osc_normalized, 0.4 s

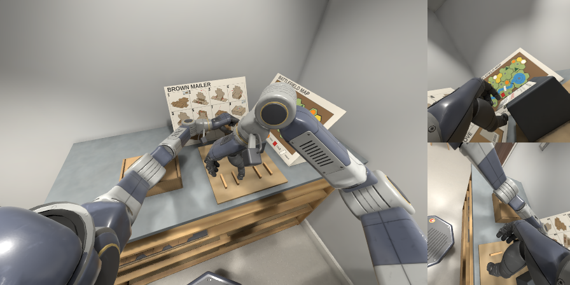R 374 67 1052, -1 -18 -98, 4 98 -18, 60, tips 15 9 124, 21 84 126, 4 84 125, -13 85 122, -28 87 109. L 731 93 942, 41 -68 -61, -31 53 -79, 21, tips 15 -22 124, 15 -72 125, 6 -44 75, -10 -40 66, -21 -39 60. Base. Head 17 43. Camera 114 25 1418, 70 22 -68, 29 -96 0

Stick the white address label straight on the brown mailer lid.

[0.000, 0.000, 0.000, 0.000, 0.000, 0.000, -0.26, 0.000, 0.000, 0.000, 0.000, 0.000, 0.000, 0.000, 0.000, 0.000, 0.000, 0.000, 0.000, 0.000, 0.000, 0.000, 0.000, 0.000, 0.000, 0.000, 0.000, 0.000, 0.77, 0.001, -0.033, 0.000, 0.001, 0.023, 0.001, 0.000, 0.000, 0.000, 0.000, 0.000, 0.000, 0.000, 0.000, 0.000, 0.000, 0.000, 0.000, 0.000, 0.000]
